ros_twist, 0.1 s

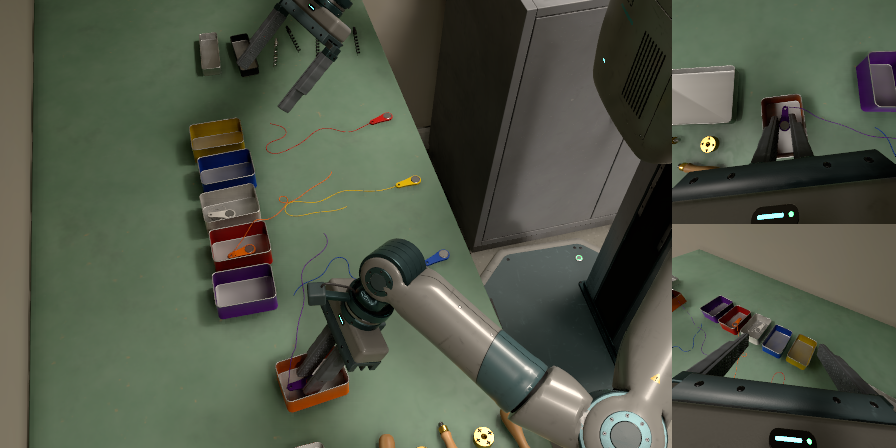R 686 -202 997, 71 33 -62, 42 -91 0, 128. L 691 300 844, 48 9 -88, 18 -98 0, 20. Camera 731 819 1896, -10 -60 -79, -98 18 -1

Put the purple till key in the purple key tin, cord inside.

right_twist: {linear: {x: 0.000, y: 0.000, z: 0.000}, angular: {x: 0.00, y: 0.00, z: 0.00}}
right_gripper: {position: 0.128}
left_twist: {linear: {x: 0.012, y: -0.001, z: 0.130}, angular: {x: 0.00, y: 0.00, z: 0.00}}
left_gripper: {position: 0.000}
